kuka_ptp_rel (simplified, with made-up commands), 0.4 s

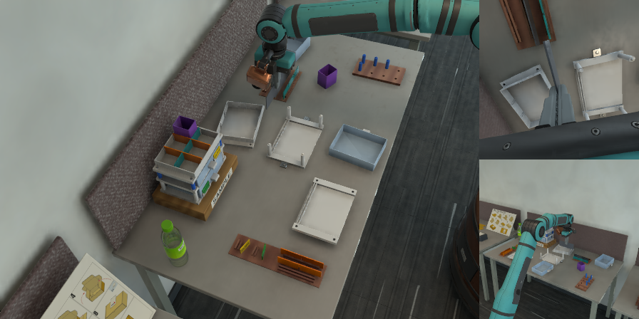R joints -27 35 69 0 75 -83, 882 423 783, 1 0 -100, -94 -35 -1, 1. Camera 93 1246 1860, 48 -39 -78, -70 -71 -8

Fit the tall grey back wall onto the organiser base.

PTP_REL {A1 -4.11, A2 -1.60, A3 5.60, A4 0.00, A5 -3.96, A6 4.13}
GRIP(0.0)
